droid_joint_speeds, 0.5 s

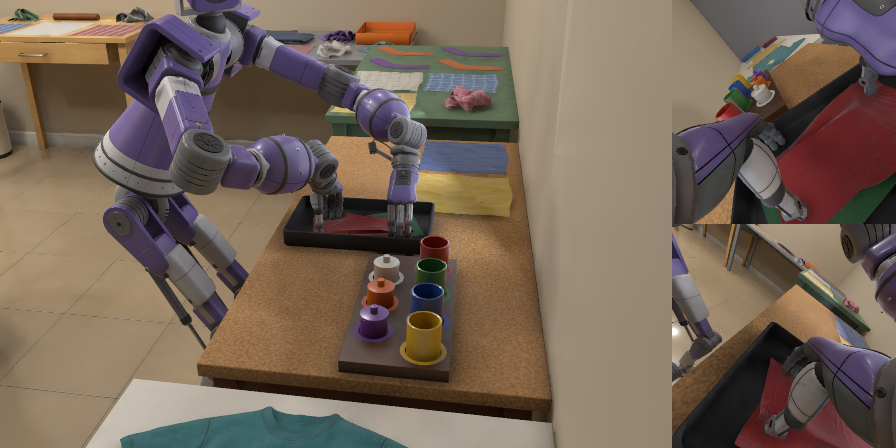R joints 80 62 -81 118 89 -47 -44, 366 -129 821, 1 0 -100, 2 100 0, 72, tips 14 2 124, 21 89 125, 4 89 125, -13 90 122. L joints 93 2 -82 54 94 -53 -48, 538 -140 821, 0 -1 -100, -2 100 -1, 86, tips 16 6 124, 21 -95 125, 4 -95 125, -13 -96 122. Torso joints 425. Base. Camera 664 -1586 1541, -16 88 -44, 99 17 -2

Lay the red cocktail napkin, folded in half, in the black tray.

[0.00, 0.01, 0.00, 0.00, 0.01, 0.00, -0.01, 0.24, 0.001, 0.003, 0.000, 0.000, 0.000, 0.000, 0.000, 0.001, -0.002, 0.000, 0.000, 0.000, 0.00, -0.02, 0.00, -0.02, 0.00, 0.00, 0.00, 0.14, -0.003, -0.011, 0.002, 0.000, 0.000, 0.000, 0.000, 0.000, 0.000, 0.000, 0.000, 0.000, 0.000, 0.000, 0.000, 0.000]
